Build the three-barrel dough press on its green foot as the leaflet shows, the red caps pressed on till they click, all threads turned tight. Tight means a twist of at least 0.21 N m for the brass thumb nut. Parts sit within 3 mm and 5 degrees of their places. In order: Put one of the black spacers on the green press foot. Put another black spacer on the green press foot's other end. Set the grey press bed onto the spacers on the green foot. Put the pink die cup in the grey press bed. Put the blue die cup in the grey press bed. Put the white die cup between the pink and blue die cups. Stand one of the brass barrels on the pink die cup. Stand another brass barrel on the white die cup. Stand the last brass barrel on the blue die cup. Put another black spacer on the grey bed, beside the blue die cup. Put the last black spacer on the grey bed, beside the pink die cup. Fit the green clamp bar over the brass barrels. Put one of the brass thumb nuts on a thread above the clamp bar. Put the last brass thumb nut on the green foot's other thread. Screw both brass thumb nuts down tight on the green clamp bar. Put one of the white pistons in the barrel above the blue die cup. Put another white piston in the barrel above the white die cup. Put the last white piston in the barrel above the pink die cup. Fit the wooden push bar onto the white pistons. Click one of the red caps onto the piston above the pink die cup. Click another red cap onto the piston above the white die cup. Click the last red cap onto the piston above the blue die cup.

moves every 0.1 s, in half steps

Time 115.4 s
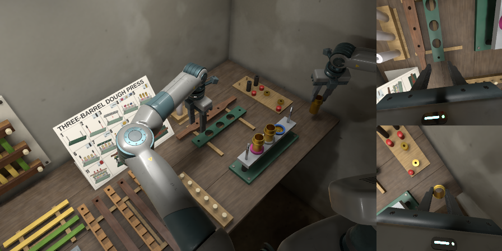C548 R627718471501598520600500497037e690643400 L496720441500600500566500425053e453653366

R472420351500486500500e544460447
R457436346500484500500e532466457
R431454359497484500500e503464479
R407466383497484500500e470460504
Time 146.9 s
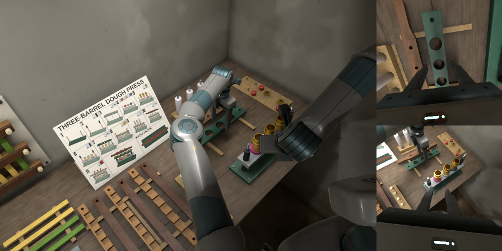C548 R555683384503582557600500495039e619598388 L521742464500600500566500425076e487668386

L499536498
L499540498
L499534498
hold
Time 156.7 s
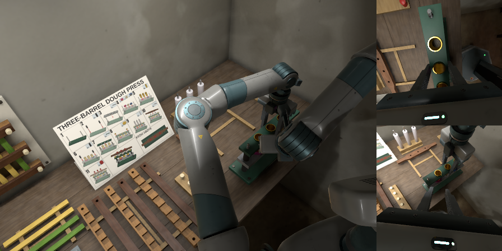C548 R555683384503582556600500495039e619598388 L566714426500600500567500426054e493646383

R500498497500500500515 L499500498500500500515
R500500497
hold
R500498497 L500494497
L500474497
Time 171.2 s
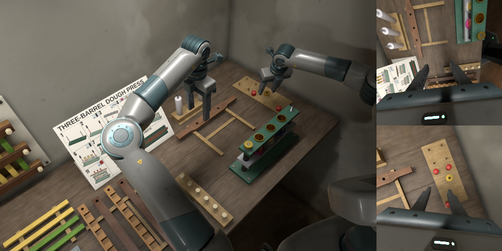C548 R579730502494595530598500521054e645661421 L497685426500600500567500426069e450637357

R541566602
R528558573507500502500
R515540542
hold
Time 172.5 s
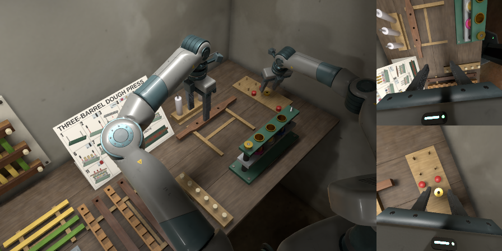C548 R585741517493594534598500521054e637671423 L497685426500600500567500426069e450637357

hold
hold
R499510496
R497524497
R497534497
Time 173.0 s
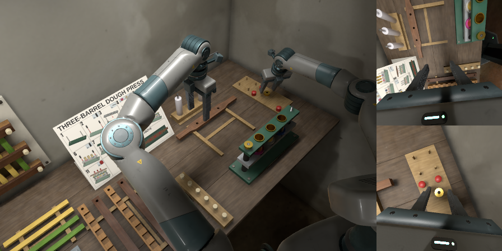C548 R584743517493594534598500521054e637671423 L497685426500600500567500426069e450637357

R497536497
R499524496
hold
hold
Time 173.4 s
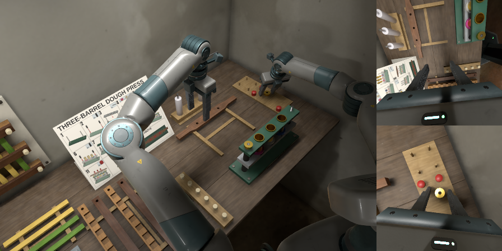C548 R584747517493594534598500521054e637674423 L497685426500600500567500426069e450637357

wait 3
R503498497
hold
hold
R500500497500500500460 L526506484500496500473
R500500497500500500460 L554516471500490500500
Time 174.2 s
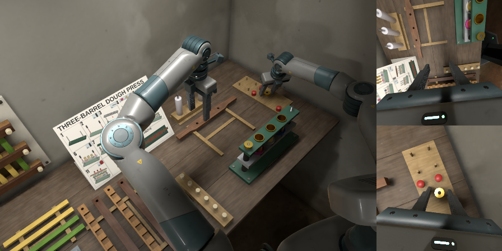C548 R584747517493594534598500521036e637674423 L499685425500600500568500426048e450637357

R500498497500500500460 L591526453500486500500
R500496497500500500490 L615534440500480500500
R502494496500500500490 L632540431500478500500
R500488497500500500490 L640546427500476500500
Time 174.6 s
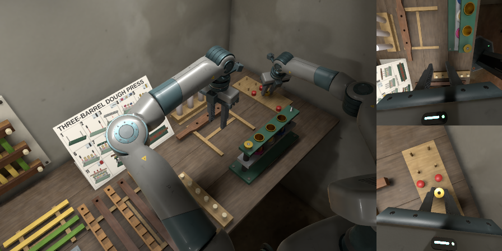C548 R584747517493594533598500521031e637674423 L517691416499600500575501434042e453637360

R500462497 L637548427500476500500e551490533
R500430494 L630548430499478498500
R500390487500498500500e500436494 L607544441499482498500
R502364475500494500500e516426491 L582540452500486497500
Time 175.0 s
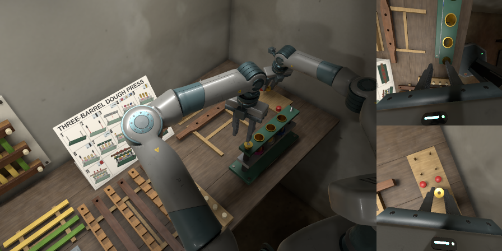C548 R584736516492594533598500521031e638669423 L537699406499600500582501443042e462635365

R504352455500486500500e538416486 L550528469
R505358431500478500500
R508372404499468498500
R509388380499460498500
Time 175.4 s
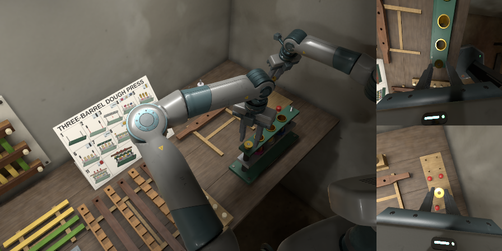C548 R585715506489594533594500533031e648655420 L541702404500600500584500445042e465635367

R513406356499452498500
R513422338497448500500
R515440325498442501500
R516456320497440500500
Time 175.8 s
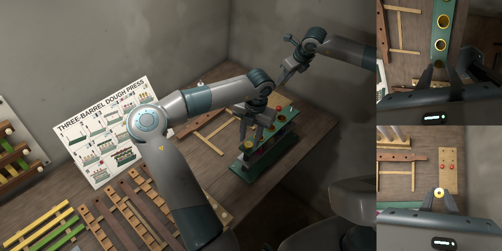C548 R587702481480594529581499558031e667648413 L541702404500600500584500445042e465635367

R516470320497440500500e604498452
R514482327497442500500e589500454
R511496355497452500500
R508510389497464500500
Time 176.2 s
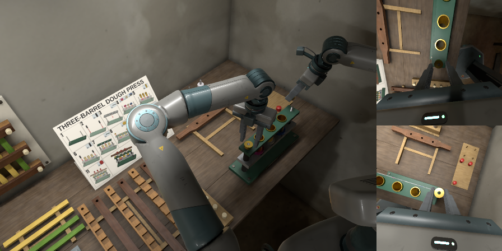C548 R590700456473594522561499579031e683648405 L542702404500600500584500445042e465635367

R506512432497478500500
hold
hold
hold
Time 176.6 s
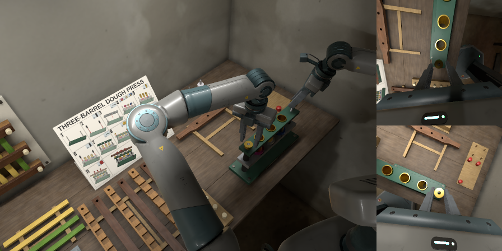C548 R591701450471594519555500584031e687649403 L541702404500600500584500445042e465635367

R499498496
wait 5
R496498498
hold
hold
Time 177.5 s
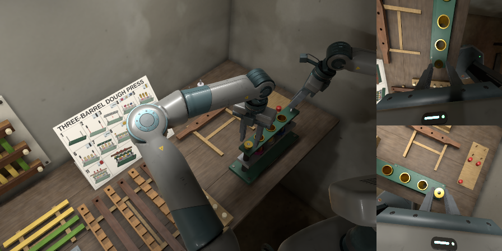C548 R591702450471594519555500584031e687650403 L542702404500600500584500445042e465635367

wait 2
R499498496
R499502496
R497506497
R499510498
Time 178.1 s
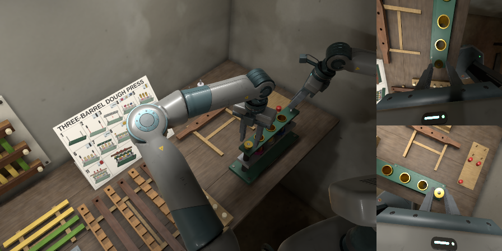C548 R590702450471594519555500584031e687650403 L541702404500600500584500445042e465635367

R499512498
R499512498
R499510496
R497510497
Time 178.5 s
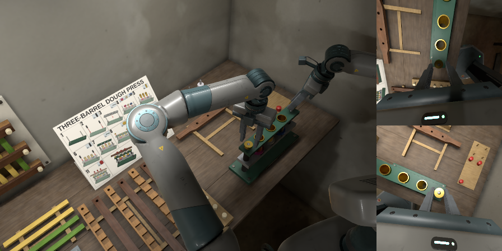C548 R590704450471594519555500584031e687651404 L541702404500600500584500445042e465635367

R497510497
R499512498
R499512498
R500510497
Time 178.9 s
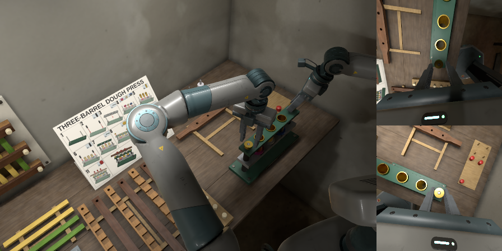C548 R590707450471594519555500584031e688652404 L541702404500600500584500445042e465635367

R499508496
hold
hold
R500504497500500500510 L496512498
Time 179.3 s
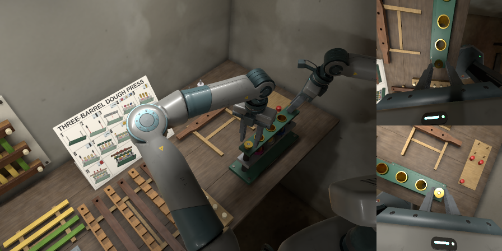C548 R590707450471594519555500583031e688652404 L541702404500600500584500445042e465635367

L496526498
R499502498 L496534498
R497498497500500497500 L497534497
R499496496493500488500 L497522497
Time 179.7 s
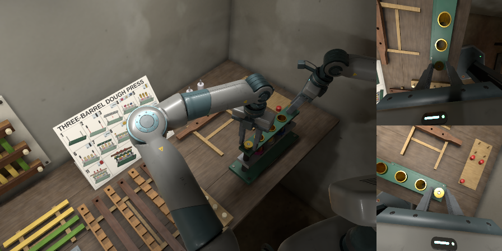C548 R590708450472594518555500584041e688653404 L541707404500600500584500445042e464638368

R502496496485500476500
R502496496479500465500
R502498496475500461500
R502496493478500464500
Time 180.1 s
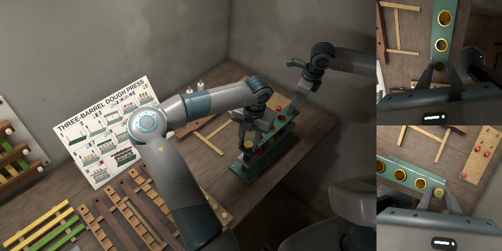C548 R591708450489599507555500583041e678648408 L541708404500600500584500445042e464639368

R502496493480500470500
R502496493488500479500
hold
hold
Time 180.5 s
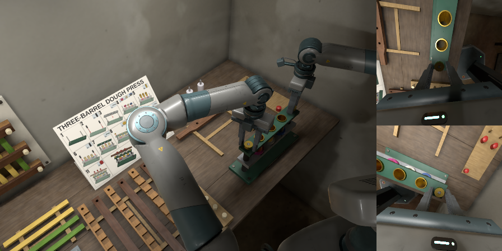C548 R591708449500600500555500584041e668646412 L541708404500600500584500445042e464639368

hold
hold
R499500498
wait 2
R500498497500492500500
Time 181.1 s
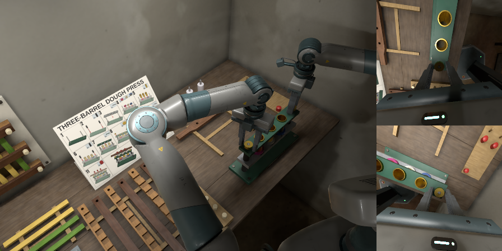C548 R591708449500600500555500584041e668646412 L541708404500600500584500445042e464639368

R500496497500456500500e495502504
R500496497500414500500
R499496498500380500500
R499498498500366500500
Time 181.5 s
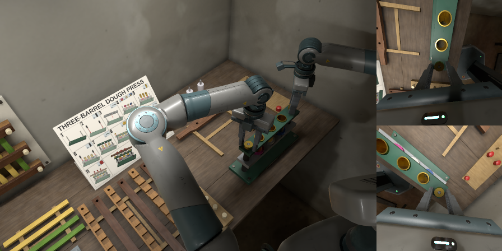C548 R591708449500600500522500598041e668647412 L541708404500600500584500445042e464638368

R499498498500360500500e495518507
R499498498502358499500
R500498497502358499500
R499498496500358500500
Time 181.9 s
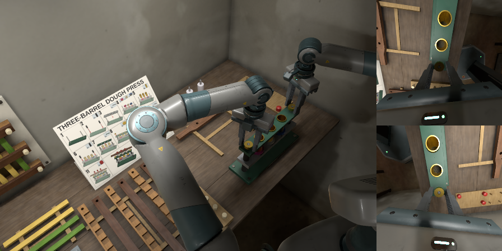C548 R591708449500600500448500585041e668649413 L541708404500600500584500445042e464639368

R500498497500358500500
R499498498500358500500e495518507
R499498498500358500500
R500498497502358499500
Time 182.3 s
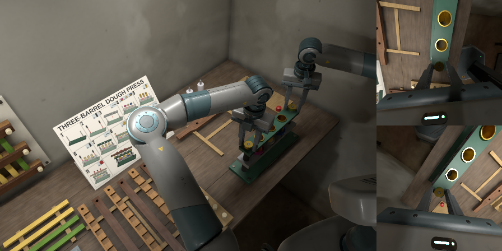C548 R591708449499600500403499523041e668652414 L541708404500600500584500445042e464638368

R499498496502356499500
R497498497500356500500e492516506
R499498498500358500500
R499498498500366500500
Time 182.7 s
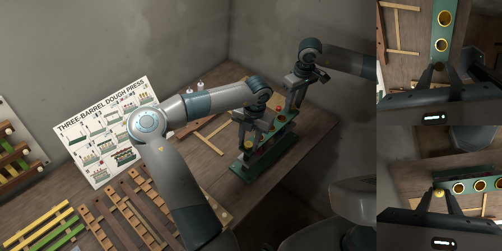C548 R591708449500600500415499447041e668655414 L541708404500600500584500445042e464639368

R500498497500402500500
R500498497502442499500
hold
hold
